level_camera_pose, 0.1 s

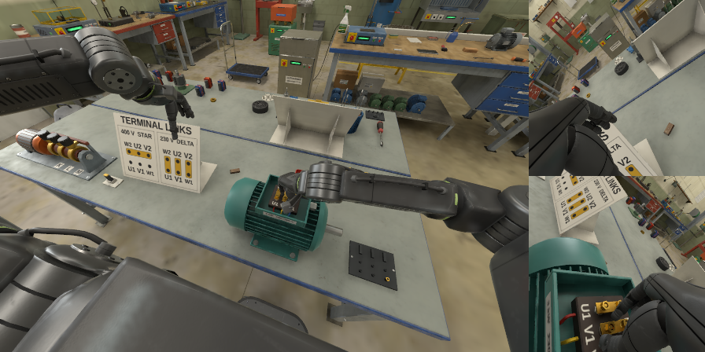R 64 446 291, 0 100 1, -43 -1 90, 9, tips 12 24 104, 12 55 105, 6 37 59, -8 35 53, -18 33 49. L -219 275 412, 0 100 0, -12 0 -99, 81, tips 13 10 103, 18 -89 104, 3 -90 105, -11 -90 102, -24 -88 86. Base. Camera 678, 0 77 64, 100 0 0
R516611323500600501457499590009t500500500i500500500m500500500r500500500l500500500 L445569353500600500488500401081t500500500i500500500m500500500r500500500l500500500 B500500500

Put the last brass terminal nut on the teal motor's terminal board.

R516610323t500499500i500500499m500500502r500500501
